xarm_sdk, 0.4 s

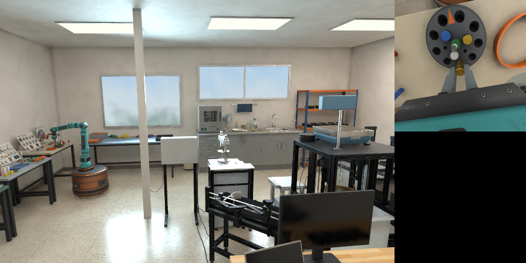R 539 -199 90, 0 0 -100, 19 98 0, 19. Base. Camera -508 4426 897, -33 -93 -16, -94 33 -1
arm.set_servo_cartesian([538.8, -199.0, 89.7, -180.0, -0.2, 169.1])
arm.set_gripper_position(149)
base.move(0.0, 0.0, 0.0)

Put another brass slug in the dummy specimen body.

arm.set_servo_cartesian([539.2, -198.8, 59.4, -180.0, -0.1, 169.1])
arm.set_gripper_position(103)
